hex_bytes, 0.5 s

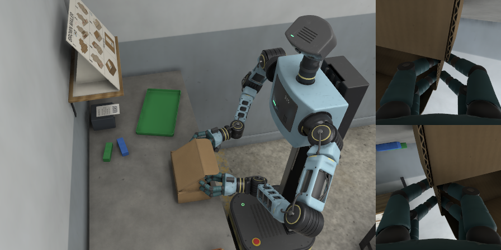R 14 1141 985, -90 0 -43, 42 -12 -90, 0, tips 19 -14 130, 19 2 128, -19 7 129, -19 -8 131. L 49 1141 788, -100 1 10, -10 11 -99, 0, tips 19 14 130, 19 -1 128, -19 -6 131, -19 9 132. Base. Camera 1249, -1 72 70, 100 1 0

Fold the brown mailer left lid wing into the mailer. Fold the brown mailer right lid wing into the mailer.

8007FB7FF800800800FEB8008008008007E97F68008008008008008007FC8117C488782A882FAF80285D81380076F84280072B867800912878800800800
